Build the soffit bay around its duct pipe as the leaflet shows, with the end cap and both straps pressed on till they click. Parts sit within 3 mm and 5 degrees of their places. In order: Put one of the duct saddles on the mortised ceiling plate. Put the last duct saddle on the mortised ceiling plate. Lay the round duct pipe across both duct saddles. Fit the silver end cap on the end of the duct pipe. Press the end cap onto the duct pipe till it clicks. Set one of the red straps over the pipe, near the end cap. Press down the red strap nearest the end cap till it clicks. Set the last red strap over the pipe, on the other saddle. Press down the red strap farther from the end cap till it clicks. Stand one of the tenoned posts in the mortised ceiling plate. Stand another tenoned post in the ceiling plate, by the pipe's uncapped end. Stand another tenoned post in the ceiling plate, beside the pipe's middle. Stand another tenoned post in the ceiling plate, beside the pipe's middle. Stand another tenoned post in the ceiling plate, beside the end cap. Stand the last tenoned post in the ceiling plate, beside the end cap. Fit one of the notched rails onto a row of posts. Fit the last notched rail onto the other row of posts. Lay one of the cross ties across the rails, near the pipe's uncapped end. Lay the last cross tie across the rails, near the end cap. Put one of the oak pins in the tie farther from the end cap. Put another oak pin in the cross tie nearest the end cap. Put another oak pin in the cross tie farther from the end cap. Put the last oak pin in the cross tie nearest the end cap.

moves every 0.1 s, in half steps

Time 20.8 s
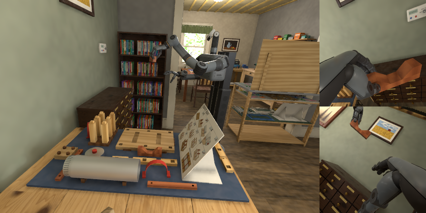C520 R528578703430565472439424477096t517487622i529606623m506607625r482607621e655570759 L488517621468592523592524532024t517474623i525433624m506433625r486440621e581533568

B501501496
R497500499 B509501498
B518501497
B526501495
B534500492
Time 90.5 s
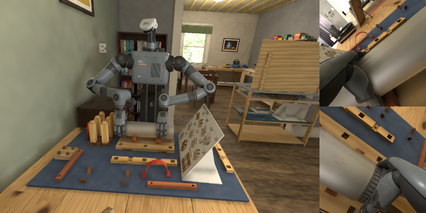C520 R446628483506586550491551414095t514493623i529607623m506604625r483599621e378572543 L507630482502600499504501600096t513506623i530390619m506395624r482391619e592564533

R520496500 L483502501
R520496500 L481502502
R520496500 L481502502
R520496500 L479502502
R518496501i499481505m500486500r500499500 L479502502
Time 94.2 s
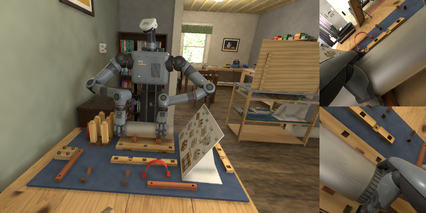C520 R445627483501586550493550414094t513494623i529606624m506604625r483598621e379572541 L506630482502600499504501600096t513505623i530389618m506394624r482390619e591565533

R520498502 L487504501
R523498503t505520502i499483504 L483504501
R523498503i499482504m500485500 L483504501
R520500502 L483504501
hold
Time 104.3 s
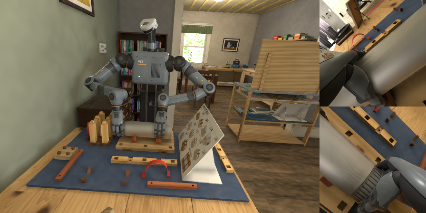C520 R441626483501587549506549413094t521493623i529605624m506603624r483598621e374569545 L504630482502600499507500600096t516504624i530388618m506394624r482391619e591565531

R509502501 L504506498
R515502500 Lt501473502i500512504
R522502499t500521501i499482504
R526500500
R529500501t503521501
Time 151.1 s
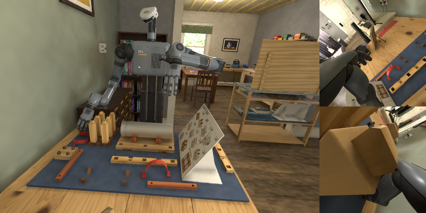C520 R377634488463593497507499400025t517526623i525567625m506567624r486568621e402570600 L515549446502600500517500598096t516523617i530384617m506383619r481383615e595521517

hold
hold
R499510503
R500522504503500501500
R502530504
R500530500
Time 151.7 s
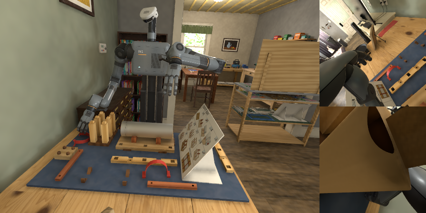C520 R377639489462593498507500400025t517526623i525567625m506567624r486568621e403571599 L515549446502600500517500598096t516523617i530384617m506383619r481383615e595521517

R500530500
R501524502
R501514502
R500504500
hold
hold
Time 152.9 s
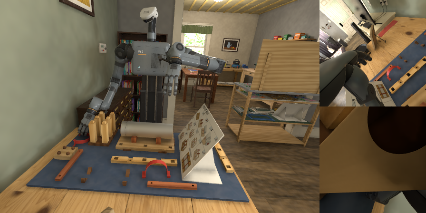C520 R377643489462593498507500400014t517530623i525560625m506561625r486561621e404572598 L515549446502600500517500598096t516523617i530384617m506383619r481383615e595521517

Rt500503501i499494500m500495500r500495500
Rt500503501i499494500m500495500r500495500
Rt500504500i499494499m500495500r500495500
Rt500506500m500495500r500495500
R500498500t500506500
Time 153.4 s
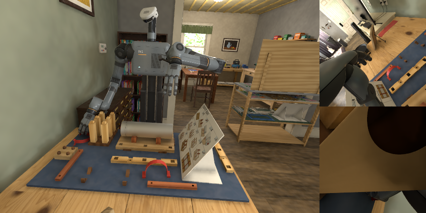C520 R377643489462593498507500400001t517535624i524552625m506553625r487553621e404572598 L515549446502600500517500598096t516523617i530384617m506383619r481383615e595521517

R500484500t500504499m500500499
R500464500t501510496i499494498m500499498r500498499
R500434500t501516494i499490496m500497498r500497499
R499412503t502517493i499488495m500496498r500496498
R501396502t502517494i499487495m500495499
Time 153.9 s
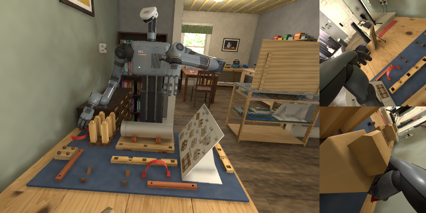C520 R377630489462593498507500400000t517537623i524552625m506552624r487552621e401569601 L515549446502600500517500598096t516523617i530384617m506383619r481383615e595521517

R500390500
R503388497501500497500r500497499
R506390493503500492500
R514394483505502482500
R527404471507502471500
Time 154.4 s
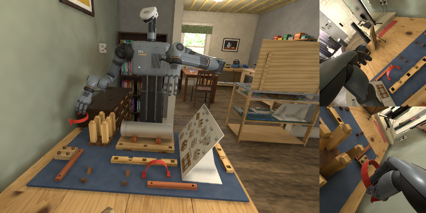C520 R379601488468595499506501400000t517537624i524551625m506551624r487551621e391564600 L515549447502600500517500598096t516523617i530384617m506383619r481383615e595521517

R536428458510500457500
R544454451510500448500
R549478446510500443500
R549492446512500442500
R549500446512502442500
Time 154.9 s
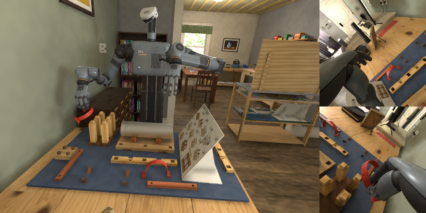C520 R392590475514599509508508401000t517537624i524551625m506550624r487551621e387568580 L515549446502600500517500598096t516523617i530384617m506383619r481383615e595521517

R547502447510502443500
R550502448510502443500
R550504448510502443500
R550506448510502443500
R550506448510502443500
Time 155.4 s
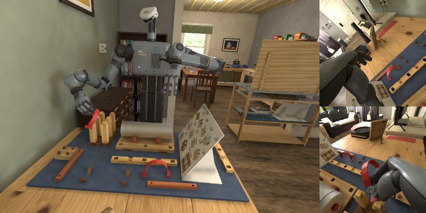C520 R407590461562576518512514402000t517537624i524551625m506550624r487551621e392571561 L515549446502600500517500598096t516523617i530384617m506383619r481383615e595521517

R550508448510502443500
R550512448509502446500
R547516453509502450500
R542522460507500456500
R529526472506500469500
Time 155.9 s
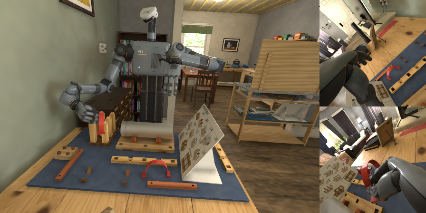C520 R421593449590536524519515403000t517537624i524551625m506550624r487551621e401571546 L515549446502600500517500598096t516523617i530384617m506383619r481383615e595521517

R517524484504502483500
R507514495501502493500
hold
hold
R500500500
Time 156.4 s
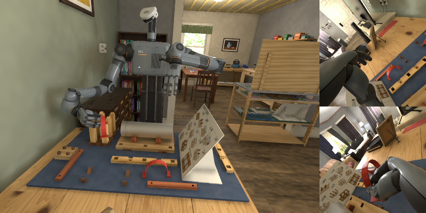C520 R424596447593528524520515403000t517537624i524551625m506550624r487551621e403571543 L515549447502600500517500598096t516523617i530384617m506383619r481383615e595521517

R500502500
R500510500e504510498 L500510500e500510500
R500526500e504528500 L500526500e500526500
R500540500e500540500 L500542500e500540500
R500550500e500544500 L500550500e501546502
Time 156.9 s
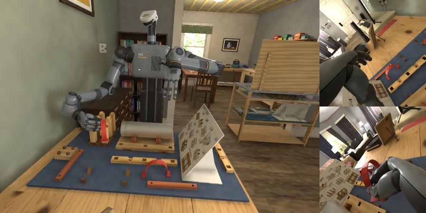C520 R424603447593528524520516403000t517537624i524551625m506550624r487551621e403576543 L515556446502600500517500598096t516523617i530384617m506383619r481383615e595526517

R498554501e502542499 L500554500e501548502
R500546500e502542499 L500548500e500544500
R500536500e500542500 L500538500e500540500
R500526500e499542503 L501526502e499536498
hold
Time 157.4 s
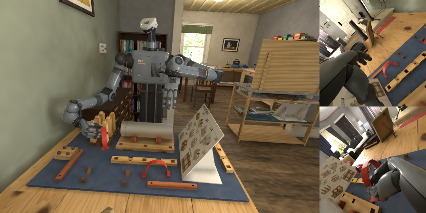C520 R424613447593528524520516403000t517537624i524551625m506550624r487551621e403587542 L515567446502600500517500599096t516523617i530384617m506383619r481383615e595537517

R500502500
hold
hold
R500500500
R500502500
R500510500
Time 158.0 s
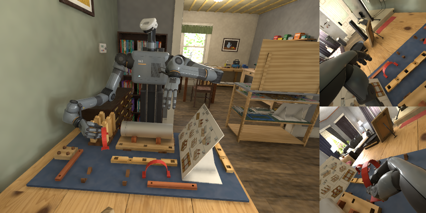C520 R424613447593528524520516403000t517537624i524551625m506550624r487551621e403588543 L515566446502600500517500598096t516523617i530384617m506383619r481383615e595538517

R500520500
R500532500
R500540500
R500536500
R500526500m500496497
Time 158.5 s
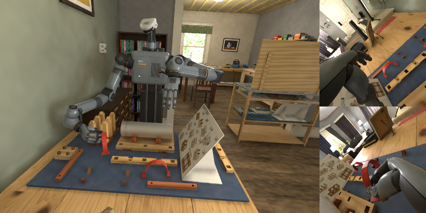C520 R424621447593528524520516403000t517537624i524551625m506550624r487551621e404587540 L515566446502600500517500598096t516523617i530384617m506383619r481383615e595538517

hold
R501502502
hold
hold
R495512498496500500500
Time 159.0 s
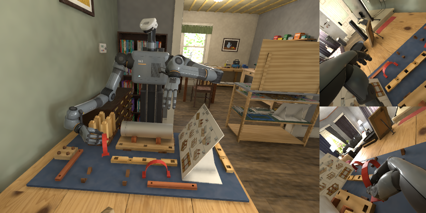C520 R424623447593528524520515403000t517537624i524551625m506550623r487551621e404587540 L515566447502600500517500598096t516523617i530384617m506383619r481383615e595538517

R489526496490500498500
R486536493486500497500
R486540493484502498500
R487540495486502497500
R490536498488500498500
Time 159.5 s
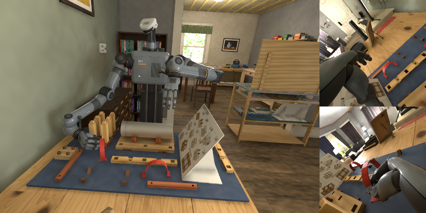C520 R421632445594528520520504402000t517537624i524551625m506550623r487551621e403583533 L515566446502600500517500598096t516523617i530384617m506383619r481383615e595538517

R495532498
R497526497496500502500
R497514499
hold
R501500502500500500500
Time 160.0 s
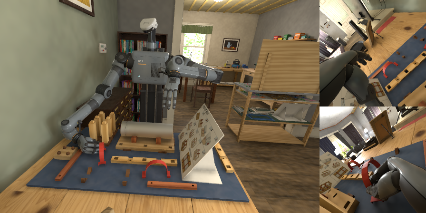C520 R420638445594529519520500402000t517537624i524551625m506550623r487551621e402577525 L515567446502600500517500598096t516523617i530384617m506383619r481383615e595538517

hold
hold
R500502500
R500504500
hold
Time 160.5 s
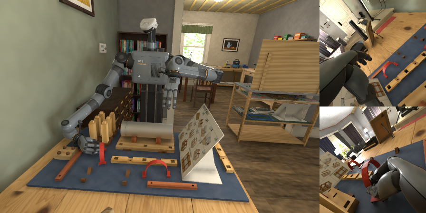C520 R420638445594529519520500402000t517537624i524551625m506550623r487551621e401576525 L515566446502600500517500598096t516523617i530384617m506383619r481383615e595538517

hold
R500500500t501513495i499491496m500498499r500499500
Rt500504499i500497499m500499500
Rt500499500i500501500m500501500r500501500
Rt500499500i500501500m500501500r500502500
Rt500499500i500502500m500502500r500503500
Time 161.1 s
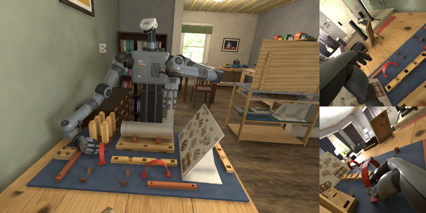C520 R420638445594529519520500402001t517535624i524553625m506551624r487551621e401576524 L515566446502600500517500598096t516523617i530384617m506383619r481383615e595538517

Rt500498500i500502500m500503500r500503500
Rt500495500i501510501m500508500r499507500
Rt500490499i501513499m500512500r499513500
Rt500492500i501512500m500512501r499511500
Rt499496500i501506499r499508500
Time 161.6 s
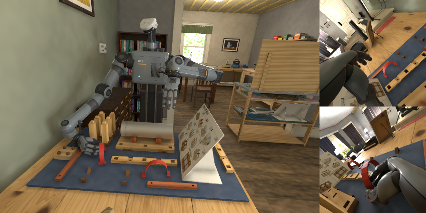C520 R420638445594529519520500402021t517526623i525565625m506564624r486564621e401576524 L515566446502600500517500598096t516523617i530384617m506383619r481383615e595538517

Ri500502500
hold
R498500501m500501500
R489496496501500502500
R479490492500500504500
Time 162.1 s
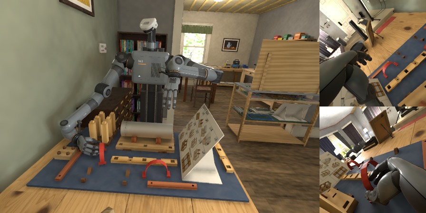C520 R418637444594530519520500402025t517526624i525567625m506567625r486567621e401575523 L515566447502600500517500598096t516523617i530384617m506383619r481383615e595538517

R469484489499500507500
R467480488498500510500
R469470489497500514500
R475460493497500519500
R488446498495500524500
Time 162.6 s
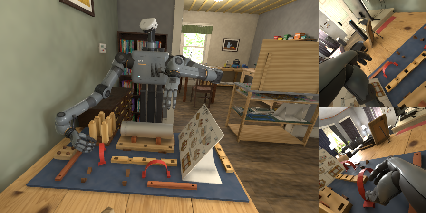C520 R410630442589542518520501402025t517526624i525567625m506567625r486567621e398578528 L515567446502600500517500598096t516523617i530384617m506383619r481383615e595538517

R498434501494500531500
R503432503492500532500
R505434502493500529500
R504448500494500522500
R502464499496500515500
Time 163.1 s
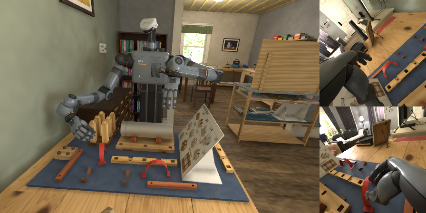C520 R411615442575565515519500402025t517526624i525567625m506567625r486567621e397585542 L515566447502600500517500598096t516523617i530384617m506383619r481383615e595538517

R500482500497500508500
R500494500499498503500
hold
hold
hold
Rt500497500i500505501m500497498
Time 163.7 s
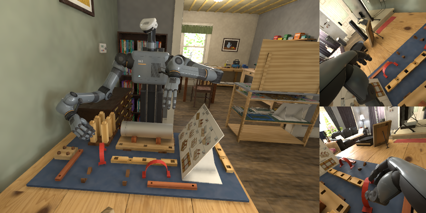C520 R410614442573566515520500402025t517526624i525567625m506567625r486567621e397585542 L515566446502600500517500598096t516523617i530384617m506383619r481383615e595538517

Rt500486502i502517503m500486488r501491495
Rt500474501i503529501m500477470r502475477
Rt501470499i503529498m500483463r501475461
Rt500475496i502520496m500492470r500485457
Rm500499481r500496473
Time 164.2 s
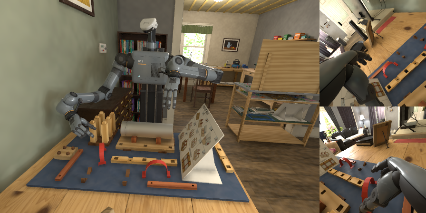C520 R410614442573566515520500402062t517494624i529602625m506545585r487540581e397585542 L515566446502600500517500598096t516523617i530384617m506383619r481383615e595538517

Rt500493498m500499490r500501487
Rr500500495
Rr500500497
R502500499498496501500t500512502i499490502
R506502498495490504500i498485501r500500499
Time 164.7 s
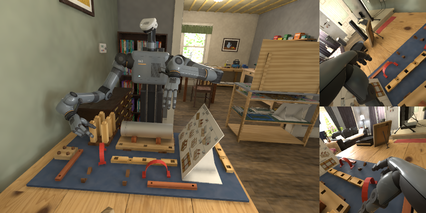C520 R411614442573567515521500402067t517489622i529602624m506544575r487540567e397585542 L515566447502600500517500598096t516523617i530384617m506383619r481383615e595538517

R510502493489480509500t500513501i499485498
R516504491482466514500t500508500i499489492
R519504488477458517500i499489486
R520506487475454517500t500503496i499489487
R521506489474452520500t500507490i499490492
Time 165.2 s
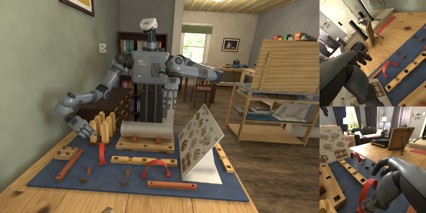C520 R414616440558578524551488415040t517504623i527578611m506544575r487540567e396579533 L515566446502600500517500598096t516523617i530384617m506383619r481383615e595538517

R522506491474452520500t501512485i500497498
R522506491474452520500t500510487i499496500
R522506491474452520500t500510493i500498500
R522508491474452520500t500499502i500496499
R522508491476452519500t500502500i500499500
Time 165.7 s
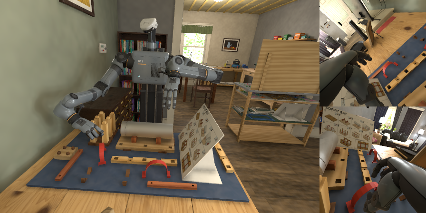C520 R419618437531592523585484450023t517518609i526571609m506544575r487540567e398572521 L515566446502600500517500598096t516523617i530384617m506383619r481383615e595538517

R522508491476452519500t500501498i500498499
R523506492473452518500t500507496i499495498m500500498r500500498
R523506492473454518500t500503499i500501500m500501500r500501500
R521508493475456517500r500500501
R519508494478460516500m500500501r500500501
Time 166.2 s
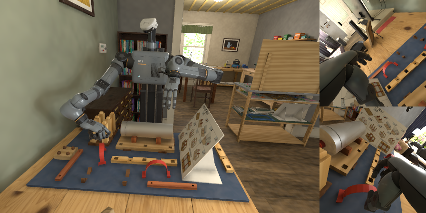C520 R424621434507599508600493495019t517522607i526570608m506544575r487541567e402567515 L515566447502600500517500598096t516523617i530384617m506383619r481383615e595538517

R514506496484470513500
R508502499491482508500
hold
R500500500
hold
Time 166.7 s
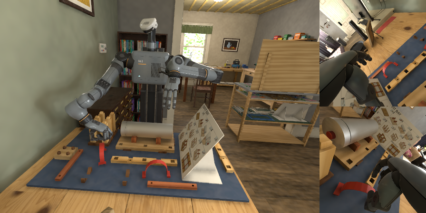C520 R426622433500600500599500510019t517521608i526571609m506544575r487540567e403567514 L515566447502600500517500598096t516523617i530384617m506383619r481383615e595538517

hold
R499514498
R499528498
R499534498498502501500
R501530497
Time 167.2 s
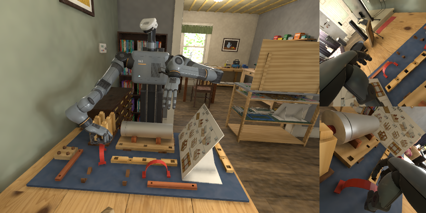C520 R426627433500600500600500509019t517521608i526571609m506544575r487540567e404567513 L515567446502600500517500598096t516523617i530384617m506383619r481383615e595538517

R500520500
hold
hold
hold
Rt500505500i500495500
hold
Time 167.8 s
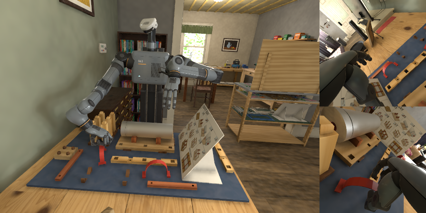C520 R426629433500600500600500509016t517524608i526569609m506544575r487540567e405567513 L515566446502600500517500598096t516523617i530384617m506383619r481383615e595538517

Ri500495500
Ri500495500
Rt500501500i500495500
Rt500502500i500495500
Rt500503500i500495500
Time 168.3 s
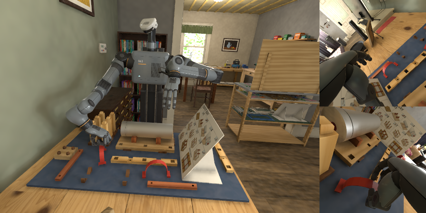C520 R426629433500600500600500509008t517527608i525562609m506544575r487540567e405567513 L515566447502600500517500598096t516523617i530384617m506383619r481383615e595538517

Rt500499500i500499500
Rt500501499i500498499m500500498r500500498
Rt501503498i500497498m500500497r500500497
R500496500t501505498i500496498m500500497r500500497
R500486500t500504499m500500497r500500497
R500478500m500500497r500500497
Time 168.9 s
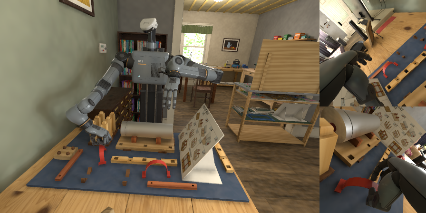C520 R426628433500600500600500509007t517528607i525561609m506544572r487540563e405567513 L515567446502600500517500598096t516523617i530384617m506383619r481383615e595538517

R500476500m500500497r500500497
R501482502i500496499m500500497r500500497
R501490502
Rt501504499m500500497r500501498
hold
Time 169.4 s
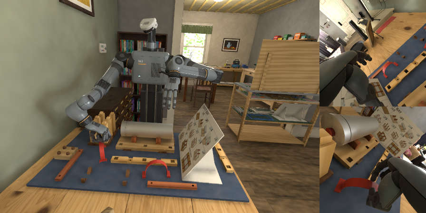C520 R426624433500600500600500509007t517529608i525560609m506544567r487541559e403567514 L515566446502600500517500598096t516523617i530384617m506383619r481383615e595538517

hold
R503484501
R506464504
R519442509501504502500t501505498i499495498r500501499
R537428519501506502500
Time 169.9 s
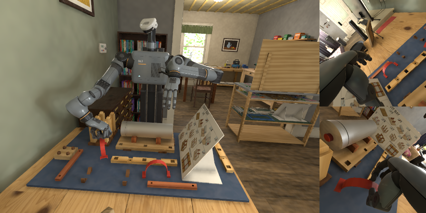C520 R428617434499600500600501508007t517528608i525560609m506544566r487542558e402568516 L515567446502600500517500598096t516523617i530384617m506383619r481383615e595538517

R556426528500510500500
R572434536498512501500
R582444543498514501500
R582450549500516500500
R577452556500516500500
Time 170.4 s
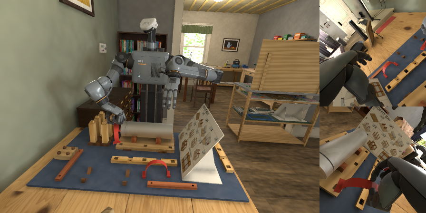C520 R447600444498600498600502496007t517528608i525560609m506544566r487542558e403576524 L515567446502600500517500598096t516523617i530384617m506383619r481383615e595538517

R568450567498516501500
R557450578498516501500
R547450584498516501500
R536456589501516502500
R526468591501516502500e483518542
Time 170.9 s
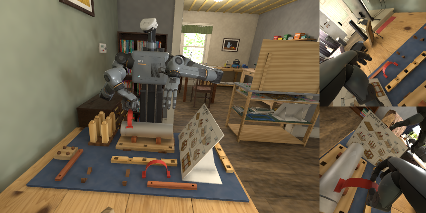C520 R461587464496600496598503481007t517528608i525560609m506544566r487542558e404584534 L515566447502600500517500598096t516523617i530384617m506383619r481383615e595538517

R521496585498514501500e468514551
R518526573500512500500e472516562
R511552552500508500500e485518561
R508566529e491516556
R505560511502500499500
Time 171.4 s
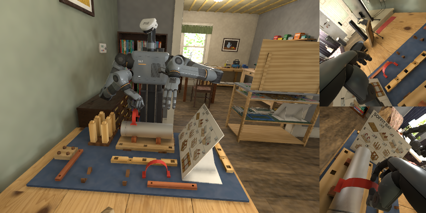C520 R465594481495600495596503471007t517528608i525560609m506544566r487542558e398588549 L515566447502600500517500598096t516523617i530384617m506383619r481383615e595538517

R501544502
R498524501500500500500
hold
hold
hold
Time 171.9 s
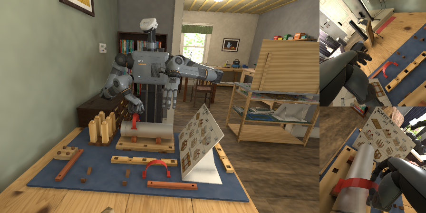C520 R465601481495600496596503471007t517528608i525560609m506544566r487542558e397589553 L515566447502600500517500598096t516523617i530384617m506383619r481383615e595538517

R501508497499500503500
R503518497
R504532498499502503500
R503542501
R500542500
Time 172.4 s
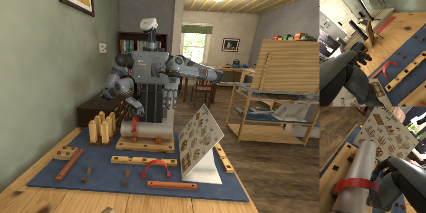C520 R466607481493600495595505470007t517528608i525560609m506544566r487542558e397589555 L515567446502600500517500598096t516523617i530384617m506383619r481383615e595538517

R500534500
R500518500
R500506500
hold
hold
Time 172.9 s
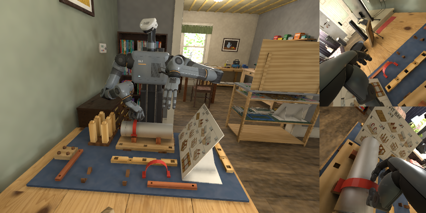C520 R466612481493600495595505470007t517528608i525560609m506544566r487542558e397590556 L515566446502600500517500598096t516523617i530384617m506383619r481383615e595538517

R500506500
R500512500501500497500
R500514500
R500512500
hold
